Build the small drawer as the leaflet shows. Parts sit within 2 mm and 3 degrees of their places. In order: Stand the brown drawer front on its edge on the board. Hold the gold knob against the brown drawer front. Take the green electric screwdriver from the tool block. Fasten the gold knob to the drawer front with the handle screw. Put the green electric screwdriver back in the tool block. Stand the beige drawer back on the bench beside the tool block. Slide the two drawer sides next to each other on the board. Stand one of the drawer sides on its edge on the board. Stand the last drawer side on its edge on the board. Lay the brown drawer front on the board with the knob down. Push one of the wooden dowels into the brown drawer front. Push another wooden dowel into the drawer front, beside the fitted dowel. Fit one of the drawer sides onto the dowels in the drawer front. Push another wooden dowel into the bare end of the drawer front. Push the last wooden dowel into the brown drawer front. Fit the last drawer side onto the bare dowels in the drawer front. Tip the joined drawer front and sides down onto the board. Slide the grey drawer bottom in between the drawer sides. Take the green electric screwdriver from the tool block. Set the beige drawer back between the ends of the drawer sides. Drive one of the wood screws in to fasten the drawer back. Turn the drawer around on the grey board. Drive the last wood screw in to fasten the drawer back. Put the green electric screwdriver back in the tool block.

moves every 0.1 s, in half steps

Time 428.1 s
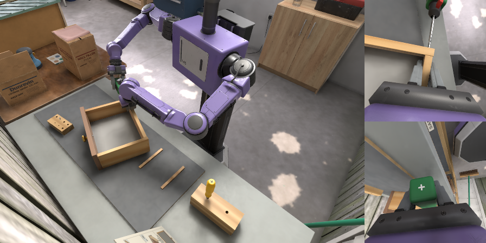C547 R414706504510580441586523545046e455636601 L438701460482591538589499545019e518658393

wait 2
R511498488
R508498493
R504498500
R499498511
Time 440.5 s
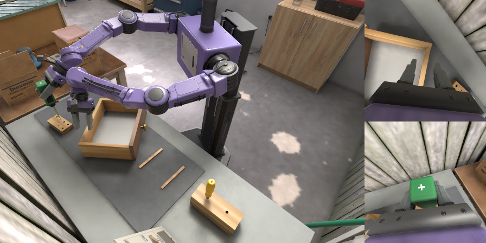C547 R347665439437557448436500577046e434621533 L398685409498591458400499503045e480641410

hold
hold
hold
hold
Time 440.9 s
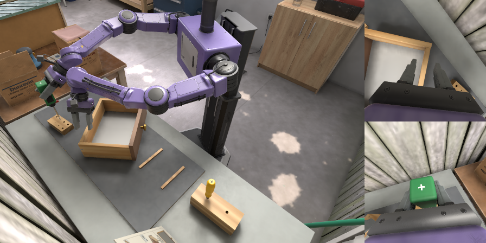C547 R347665439437557448436500577046e434621533 L398685410498591458400499503045e480641410

R500496500 L500500502500506498500
R500488500 L499496506500512498500
R500474500 L498492510502524498500
R500458500 L499488512502532498500
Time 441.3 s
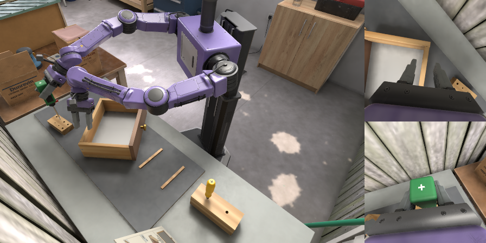C547 R347664439437558448436500577046e434620533 L397685410496591458400500510045e480641409

R502444500 L499486516502538498500
R503434503 L498484518500542498500
R507436516494504499500 L498486518500544498500
R511442533490510498500 L498486518502544498500
